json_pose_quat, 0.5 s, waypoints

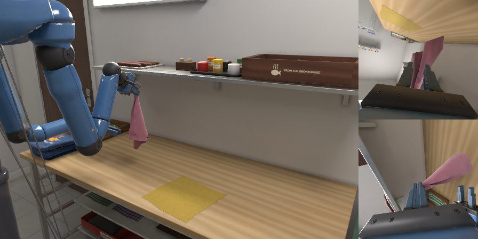R 554 -128 426, 80 14 -58, -58 -2 -81, 2. L 515 -13 208, 29 -93 -22, 94 32 -11, 30. Base. Camera -509 -1057 724, 80 51 -30, 53 -84 -2
{"right": {"position": [0.554, -0.128, 0.426], "rotation": [0.362, -0.656, 0.599, -0.283], "gripper": 0.002}, "left": {"position": [0.515, -0.013, 0.208], "rotation": [0.483, 0.423, 0.655, -0.399], "gripper": 0.030}, "base": [0.000, 0.000, 0.000]}

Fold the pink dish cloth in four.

{"right": {"gripper": 0.001}, "left": {"position": [0.513, -0.062, 0.201], "rotation": [0.494, 0.390, 0.631, -0.454], "gripper": 0.027}}
